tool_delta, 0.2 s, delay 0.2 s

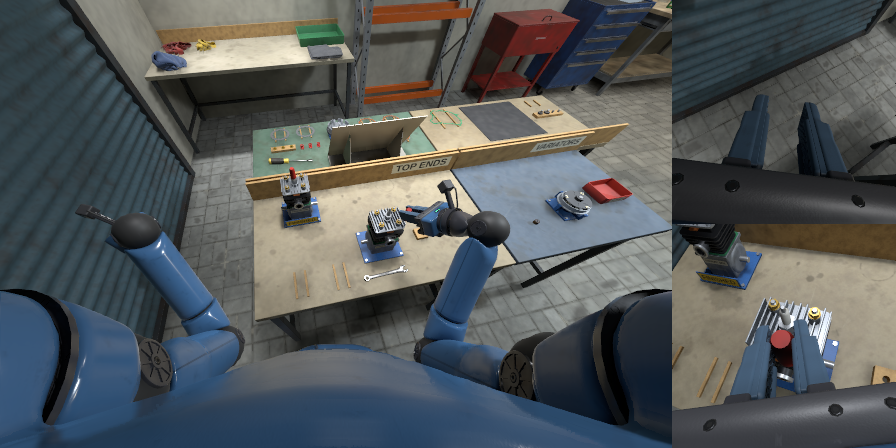R 210 528 396, -48 60 64, 80 0 60, 19. L -566 528 325, -70 62 35, 45 0 89, 28. Base. Head 0 56. Camera 807, 0 83 56, 100 0 0

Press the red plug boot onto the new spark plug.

R529499543500500500481 L500500500 B500500500 E500500
